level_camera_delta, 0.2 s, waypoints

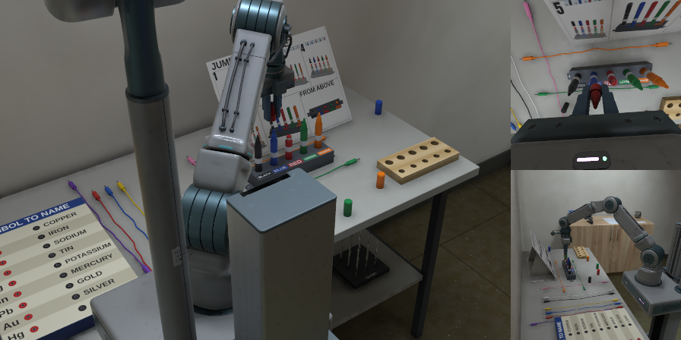R 23 872 1490, 0 100 -1, 84 1 54, 19. Base. Camera 1055, -1 58 82, 100 2 0

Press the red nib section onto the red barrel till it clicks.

R536522507500500500481 B500500500
